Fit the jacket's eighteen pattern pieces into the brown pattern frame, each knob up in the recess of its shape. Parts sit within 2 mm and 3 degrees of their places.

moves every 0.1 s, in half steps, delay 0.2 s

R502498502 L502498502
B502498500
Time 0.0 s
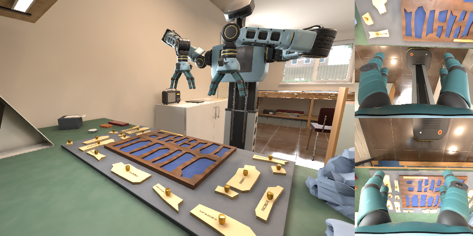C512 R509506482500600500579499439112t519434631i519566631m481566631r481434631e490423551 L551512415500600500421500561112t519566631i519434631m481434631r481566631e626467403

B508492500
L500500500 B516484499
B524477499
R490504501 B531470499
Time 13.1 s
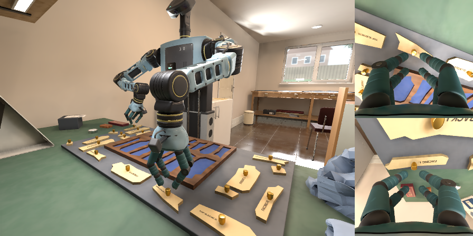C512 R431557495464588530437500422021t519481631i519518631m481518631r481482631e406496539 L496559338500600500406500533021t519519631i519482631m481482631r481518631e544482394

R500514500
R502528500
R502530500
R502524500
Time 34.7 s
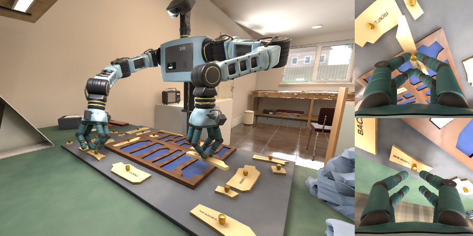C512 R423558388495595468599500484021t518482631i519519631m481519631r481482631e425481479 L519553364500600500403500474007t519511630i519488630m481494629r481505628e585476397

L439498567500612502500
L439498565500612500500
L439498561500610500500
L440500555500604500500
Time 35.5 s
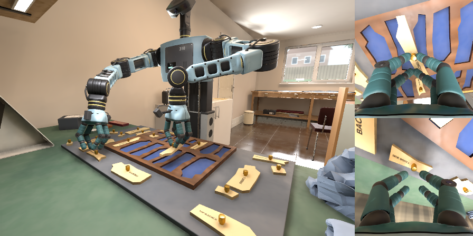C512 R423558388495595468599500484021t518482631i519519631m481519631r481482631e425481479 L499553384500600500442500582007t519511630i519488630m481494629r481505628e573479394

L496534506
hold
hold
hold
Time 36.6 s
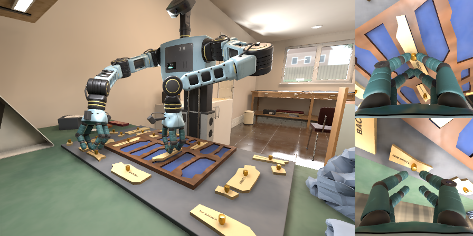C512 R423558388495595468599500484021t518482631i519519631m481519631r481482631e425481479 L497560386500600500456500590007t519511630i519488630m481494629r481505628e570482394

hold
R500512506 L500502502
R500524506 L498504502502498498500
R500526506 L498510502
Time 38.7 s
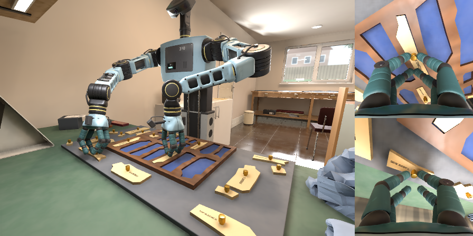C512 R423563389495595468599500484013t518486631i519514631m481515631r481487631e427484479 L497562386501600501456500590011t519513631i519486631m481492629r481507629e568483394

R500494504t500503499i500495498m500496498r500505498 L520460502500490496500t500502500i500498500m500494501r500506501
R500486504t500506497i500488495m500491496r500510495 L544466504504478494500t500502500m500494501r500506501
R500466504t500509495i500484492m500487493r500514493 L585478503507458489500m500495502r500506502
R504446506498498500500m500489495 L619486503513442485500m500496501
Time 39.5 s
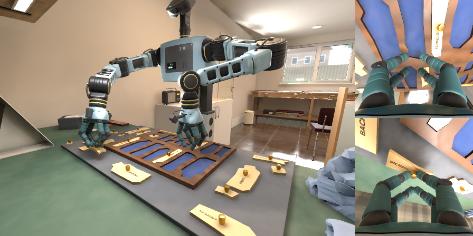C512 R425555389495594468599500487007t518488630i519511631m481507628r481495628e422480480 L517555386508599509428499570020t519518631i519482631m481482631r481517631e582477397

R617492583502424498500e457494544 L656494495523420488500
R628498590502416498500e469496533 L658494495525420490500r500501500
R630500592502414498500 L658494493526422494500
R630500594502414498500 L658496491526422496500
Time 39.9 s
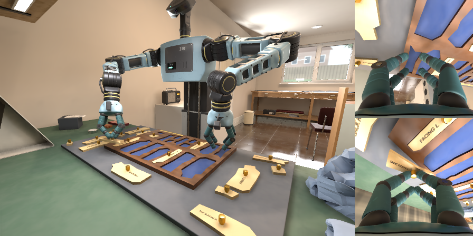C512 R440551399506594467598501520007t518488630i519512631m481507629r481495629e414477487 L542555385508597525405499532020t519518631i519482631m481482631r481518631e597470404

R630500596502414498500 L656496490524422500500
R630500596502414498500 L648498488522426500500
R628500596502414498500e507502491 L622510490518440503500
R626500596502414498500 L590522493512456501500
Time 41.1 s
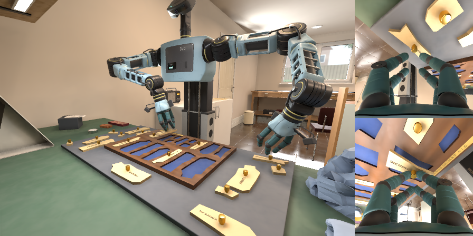C512 R492554438532595494516501599007t518488630i519512631m481507629r481495629e416479486 L581558383483588544407500464020t519518631i519482631m481482631r481519631e610460415

L500498502
hold
hold
hold
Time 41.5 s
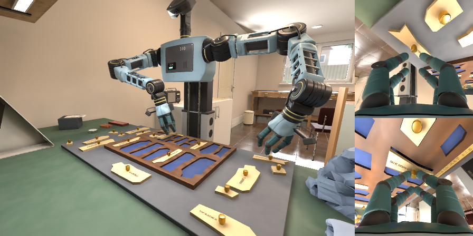C512 R493558438532595495515500599007t518488630i519512631m481507629r481495629e417482485 L581558383483588544407500464020t519518631i519482631m481482631r481519631e610460415

R498502502502498500500 L498512502
R498506504504496500500 L498526502
R498510504504496500500 L498528502
R498514502 L500522502
R498514502
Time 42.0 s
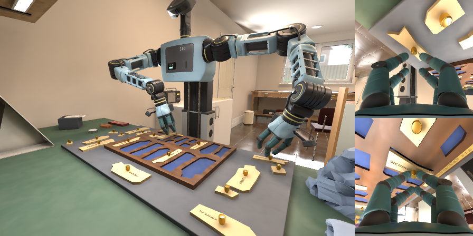C512 R493558438532595497514499599007t518488630i519512631m481507629r481495629e418482485 L581560383483588544407500464020t519518631i519482631m481482631r481519631e609461414

R500512504
hold
hold
hold
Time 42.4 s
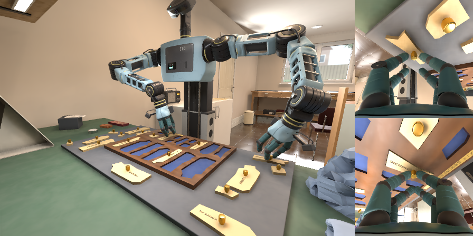C512 R493561438532595498513498599007t518488630i519512631m481507629r481495629e418483485 L581562382483588544407500464020t519518631i519482631m481482631r481519631e608463413

Rt500507498i500488495m500492497r500507497 Lt500496500i500504500m500504500r500496500
R500498502t500502499i500496498m500497499r500502499
R500496502t500499500i500501500m500501500r500499500 Lt500496500r500496500
R500492502t500497500i500503500m500503500r500497500 L498498502t500496500i500504500m500504500r500496500
R500476502t500495500i500505500m500505500r500495500e498482494 Lt500496500r500496500
R496462504r500496500 Li500504500m500504500r500496500
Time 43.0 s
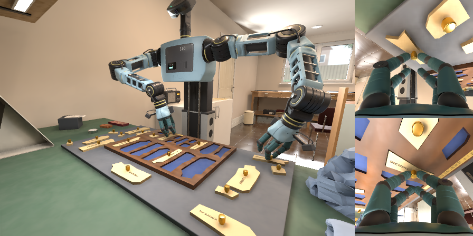C512 R493561438532595497513498599009t518487630i519513631m481508629r481494629e418483485 L581562383483588544407500464013t519515631i519485631m481485631r481515631e608463413

R485462513500512504500t500498500m500505501r500493501 L500494504t500499499i500503499m500502499r500498499
R466472527501526508500t500499500i500502500m500505501r500493501 L500486504t500495498i500510496m500507497r500493497
R436484549503550514500m500505501r500493501 L500464504t500491496i500515493m500512494r500488494
R409494569505570518500m500504501r500495501 L496446502500502500500i500515493m500512494r500488494
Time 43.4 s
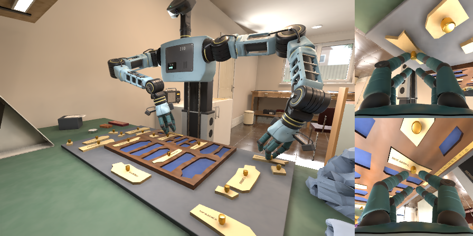C512 R492556439532595497514498599018t518483630i519517631m481512629r481489629e417480485 L581562382483588544407500464010t519513631i519486631m481489630r481511631e608463413

R392498583510586519500t500499501m500503501 L486438503500514500500t500490496i500515494m500509496r500490496
R383502588512592521500r500498501 L470442504500530500500t500490496
R379504590516596521500 L448460506500556500500
R377504588518596519500m500501500 L429478510500580500500i500515493r500492496
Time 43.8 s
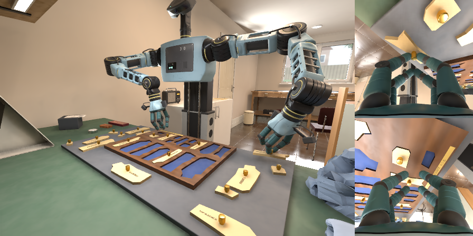C512 R480555447521597490546499589020t518482631i519518631m481517631r481483631e408477495 L580556383484588544406500466008t519512630i519488630m481494628r481506628e610460415

R375504588519594517500 L417492513500596500500
R378506586519590515500e466482603 L415496517500602500500
R400516574519574511500 L418498523500604500500
R426526556515554507500 L422498528500604500500
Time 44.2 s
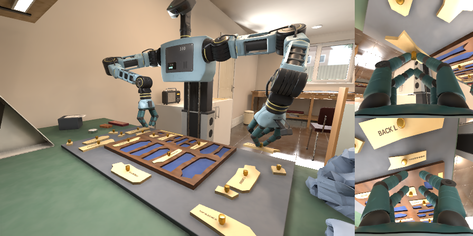C512 R460555461506599492585499553021t518481631i519518631m481518631r481482631e400475511 L571551384501588547400500503008t519512630i519488631m481494628r481506628e607462412

R457526536510532505500 L426498532500606500500e453530462
L431498536500606500500
R493506507502506502500 L435498539500604500500
L441500541500598500500
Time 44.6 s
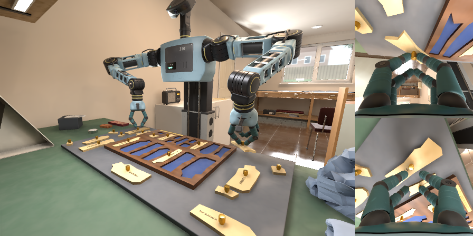C512 R446558471501600499598500521021t518481631i519518631m481518631r481482631e397474523 L559551388527588539418500558008t519512630i519488630m481494628r481506628e600469406

L453506538500580500500
L466516531500558500500
L480532520500534502500
R500500502 L491542511
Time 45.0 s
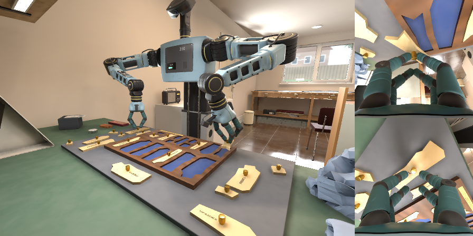C512 R445559472500600500598500519021t518481631i519518631m481518631r481482631e397474523 L550551393543588518461500592008t519512630i519488630m481494628r481506628e594472402

L496534506
L500520504
L500508502500500500500
hold
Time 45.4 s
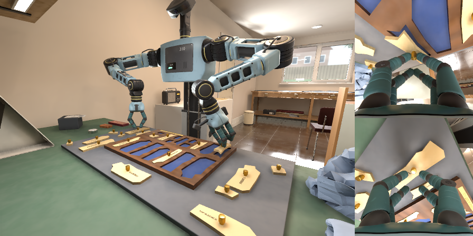C512 R445559472500600500598500519021t518481631i519518631m481518631r481482631e397474523 L547557395545588512475500597008t519512630i519488630m481494628r481506628e590475400

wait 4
R500500500
hold
hold
hold
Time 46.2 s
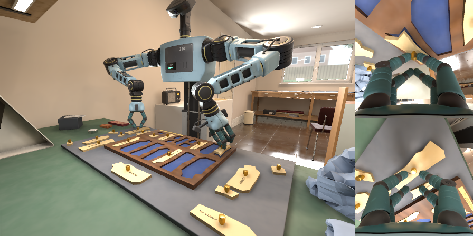C512 R445559472500600500598500519021t518481631i519518631m481518631r481482631e397474523 L547558395545588512475500597008t519512630i519488630m481494628r481506628e590476400

R500514502 L500500502500502496500
R500528504 L498502502499504492500
R500530504 L498506502499504492500
R500524504 L498510502
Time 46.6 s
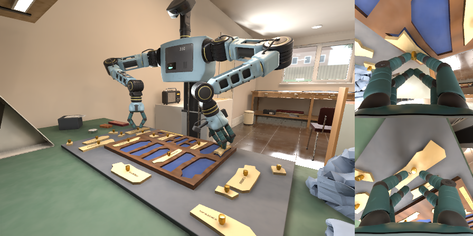C512 R445560471500600500598500519021t518481631i519518631m481518631r481482631e397474523 L547558395546588512476500597008t519512630i519488630m481494628r481506628e590476400

L500512502
L502510502
R500500502 L502506502
hold
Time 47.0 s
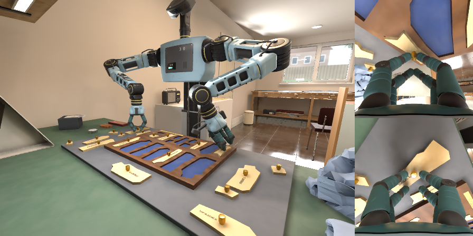C512 R445564472500600500598500519021t518481631i519518631m481518631r481482631e397476522 L547560395549586511477501597008t519512630i519488630m481494628r481506628e588478399

hold
L500500502
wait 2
Rt500506500i500495500m500495500r500505500 L500498502t500495498i500508497m500504498r500496498
Lt500501500i500501500m500501500r500500499
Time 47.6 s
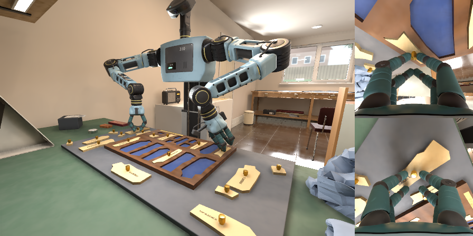C512 R445564472500600500598500519021t518481631i519518631m481518631r481482631e397476523 L547560395549586511477501597007t519512630i519488630m481494628r481506628e588478399

Rt500506500r500505500 L500496502t500502500i500498500m500498500r500502500
Rt500504500i500495500m500495500r500505500 L500492502t500504500i500496500m500496500r500504500
Rt500503499i500497499m500498499r500503499 L500476502t500504500i500496500m500495500r500504500
Rt500506497i500491497m500492497r500508497 L500462500
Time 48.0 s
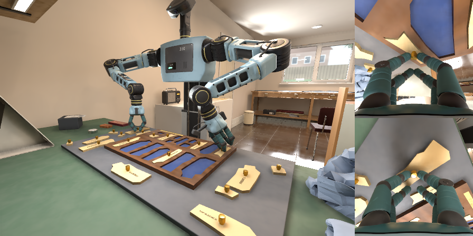C512 R445564472500600500598500519011t518487632i519514631m481514631r481486631e397476523 L547560395549586511477501597011t519514631i519486631m481493628r481508628e588478399

R500494502t500510495i500486493m500488494r500513493 L503460486498492504500i500498500m500494501r500506501
R500486502t500510495i500484493m500487494r500513494 L507470465497482508500t500501500i500498500m500494502r500506502
R500466502t500511496i500483493r500510495 L515484435493466517500t500501500m500494502r500506502
R500448500500502500500i500484493 L521494408492452523500m500496502
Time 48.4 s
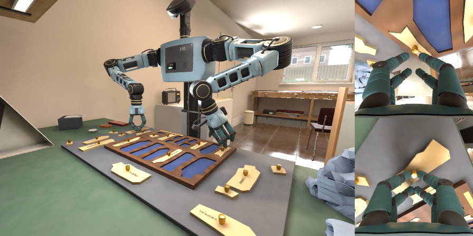C512 R445564472500600500598500519008t518489631i519513631m481507628r481494628e397476523 L547555394548587511475501597018t519517631i519483631m481487629r481512629e589476400

R503442490500514500500 L523500390488442529500r500503501
R506446473500532500500 L523502382484440529500
R510464451500562500500 L522502380480440530500m500499500
R512480429500586500500e513508439 L519504384478442526500
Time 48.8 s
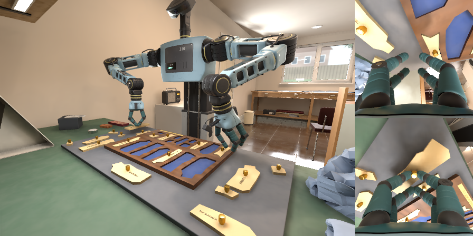C512 R445556471500600500599500515007t518489631i519513631m481506628r481494628e397474524 L549554379533593519451500587020t519518631i519482631m481482631r481517630e593473401

R515492417500604500500e520518428 L516516404480452520500
R517496414500612500500e524522428 L512528431483464515500
R519498416498614500500e529526431 L507526461489478509500
R522498418498616500500e529524435
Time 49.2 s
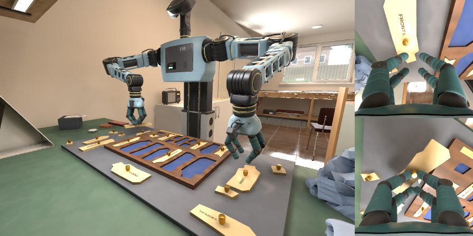C512 R447553460500600501595501469007t518489631i519513631m481506628r481495628e398474516 L552556361515598516427500568020t519518631i519482631m481482631r481518631e594471402

R524500422498616500500
R524500424498616500500 L500500502
R528500424498614500500
R530498425498614500500
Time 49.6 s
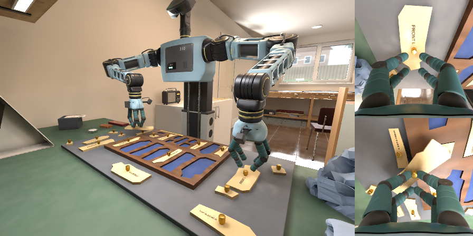C512 R450553446500600501557501418007t518489631i519513631m481506628r481495628e403478505 L552559358511598514422500563020t519518631i519482631m481482631r481518631e594472402

R534498425498616500500
R534498425498616502500e551522442
R538500425498616502500e557518439
R540500425498616502500e561516441
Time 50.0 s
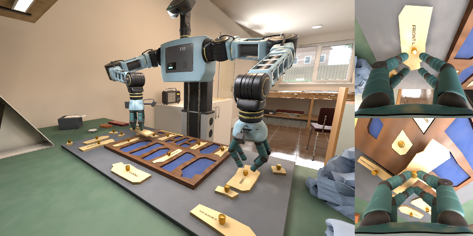C512 R455553433500600501496501400007t518489631i519513631m481506628r481495628e410483495 L552559358511599513422500563020t519518631i519482631m481482631r481518631e594472402

R546500424496614500500e567516440
R548498422496614500500
R548498422496612502500
R546500424498608502500
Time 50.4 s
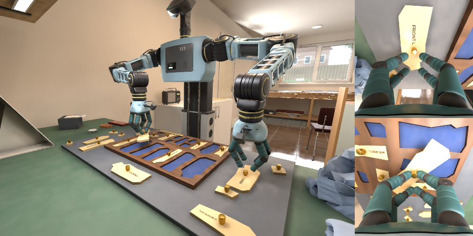C512 R462553421500600502437502422007t518489631i519513631m481506628r481495628e420486485 L552559358511599513422500563020t519518631i519482631m481482631r481518631e594472402

R539506437498588502500
R530516453496566500500
R516530475496538500500
R507540489
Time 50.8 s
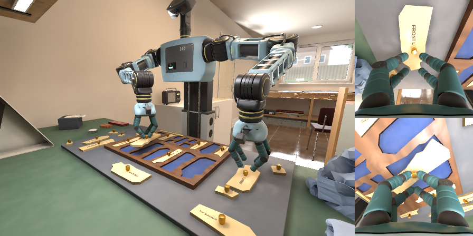C512 R469553408501600502405501468007t518489631i519513631m481506628r481495628e433488477 L553559358511599513422500563020t519518631i519482631m481482631r481518631e594472402

R500534498
R500520502498502502500
hold
hold
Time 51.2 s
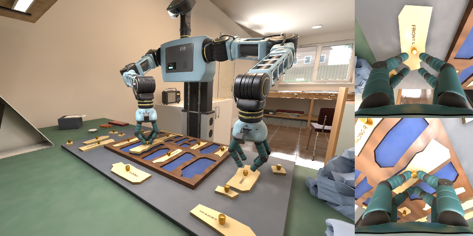C512 R470559406501600501402501480007t518489631i519513631m481506628r481495628e439490475 L552559358511599513422500563020t519518631i519482631m481482631r481518631e594472402

hold
hold
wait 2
R498496504
hold
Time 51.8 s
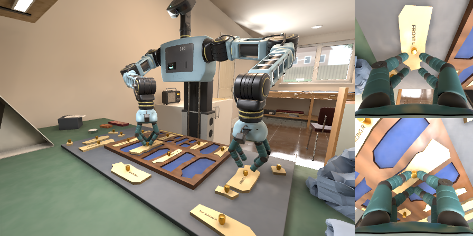C512 R470560406500600501402500480007t518489631i519513631m481506628r481495628e439490475 L552559358511599513422500563020t519518631i519482631m481482631r481518631e594472402

hold
hold
R500500504500504500500t500509496i500483492 L498512502
R502502504500508500500 L496524500
R502508504500508500500 L496528500
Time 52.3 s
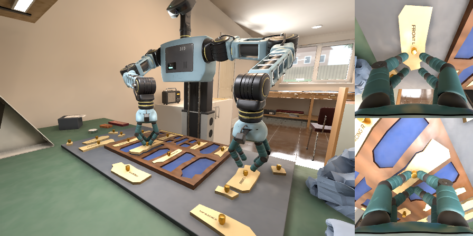C512 R470559406500600501402500480007t518489631i519513631m481506628r481495628e439490475 L552559358511599513422500563020t519518631i519482631m481482631r481518631e594472402

R502510502 L498520502
R500512502
R500510504 L500504504
R500506504
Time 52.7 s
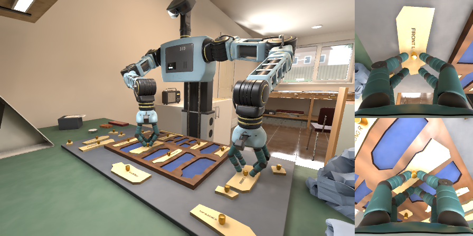C512 R471561406500600501401500484007t518489631i519512631m481506628r481495628e440491475 L552563357511598514422500563020t519518631i519482631m481482631r481518631e592474401

hold
hold
hold
Rt500507497i500487494m500493497r500507497 Lt500496500i500505500m500504500r500496500
R500496504t500503499i500496498m500498499r500502499
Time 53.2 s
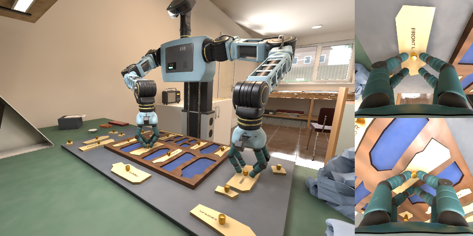C512 R471562406500600501401500484007t518489631i519512631m481506628r481495628e440491475 L552564358511599514422500563020t519518631i519482631m481482631r481518631e592474401

R500494504t500499500i500501500m500501500r500499500 Lt500496500m500504500r500496500
R498490502t500497500i500503500m500503500r500497500 Lt500496500i500505500m500504500r500496500
R498476502t500495500i500505500m500505500r500495500 Lt500496500m500504500r500496500
R496462504t500493500i500506500m500507502r500492502e486482497 Lt500498500i500501500m500502500r500499500
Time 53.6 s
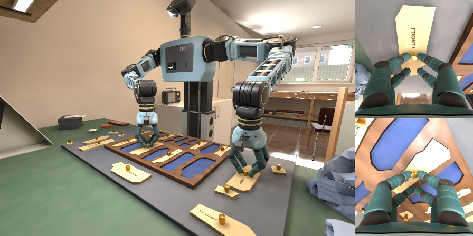C512 R471562406500600501401500484010t518488631i519514631m481507628r481493628e440491475 L552564358511599513422500563012t519514631i519486631m481485631r481514631e592474401

R485462517500488500500t500495500i500503500m500508502r500492502e466482507 L498492502t500497498i500506497m500505498r500495498
R469474535500472500500t500498500r500493502e447486520 L500486502t500493496i500513494m500510495r500490495
R439486561500446498500m500505501r500495501 L500464502t500491495i500517492m500513493r500486493
R415494585500424498500m500503501r500497501 L498446504500498500500t500493497i500513494m500508496r500492496
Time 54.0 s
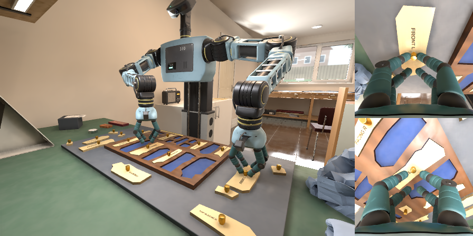C512 R470557407500600500402500481022t518481631i519519631m481514630r481486630e437489475 L552563357511599513422500563009t519513631i519487631m481489630r481510630e592474401

R398496603500410500500 L493438507500486500500t500496499i500508497m500501500r500499500
R392498609502402500500 L483442511500468500500t500497500i500506498m500499501r500501501
R392500609502400500500r500499500e403476596 L469460515500438500500t500496499i500507497m500501500r500499500
R392500605504398500500 L457478517500412500500t500494498i500509497m500503499r500497499
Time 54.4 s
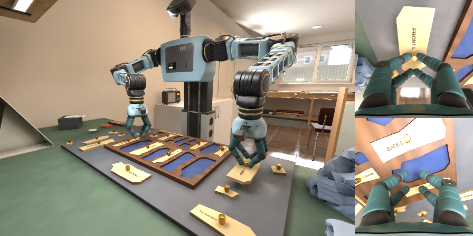C512 R456556420500600499417499444021t518482631i519519631m481518631r481482631e422489485 L551556358510599514420500560008t519512630i519488630m481493628r481506628e594472402

R394500605504398500500 L449492518500396500500t500493497i500511496m500505498r500495498
R396500603504398500500 L445496518500388500500t500492497i500512495m500506497r500494497
R400500602502400500500 L443498517500386500500t500491497i500514494m500507497r500493497
R408502598502406500500 L443498515500384500500t500491496i500516493m500509496r500491496
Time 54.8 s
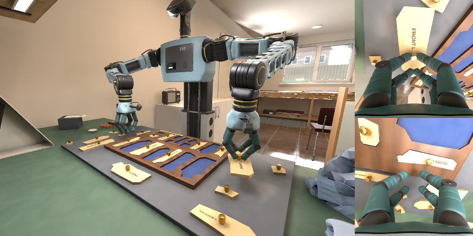C512 R439556436500600499460499408021t518482631i519519631m481518631r481482631e407485501 L545552360503599517401500517008t519512630i519488631m481493628r481506629e594471402

R424514580502422500500 L443498513500384500500
R445524559502442500500 L444498508500384500500m500508496r500492496e494500496
R467524535502466500500 L446498506500384502500e496496496
L448498502500384502500
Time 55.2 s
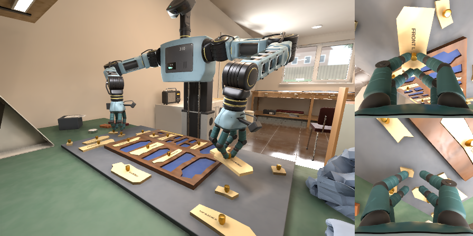C512 R425557450500600500508500400021t518482631i519519631m481518631r481482631e399480518 L535552362493599515411500454008t519512630i519488631m481494628r481506628e594472402

L450498502500384502500
L452498502500384500500
L454498502500384500500
L456498502500384500500
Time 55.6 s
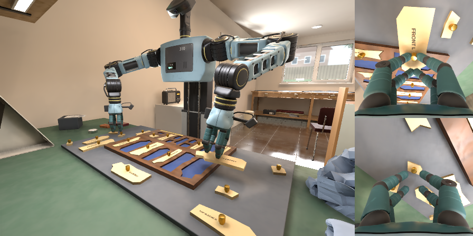C512 R422559453500600500519500402021t518482631i519519631m481518631r481482631e398480522 L526552362485599507456500410008t519512630i519488631m481494628r481506628e593472401

L458498501500384502500
L460498501500386502500
L464498503500388502500
L468498503500392500500
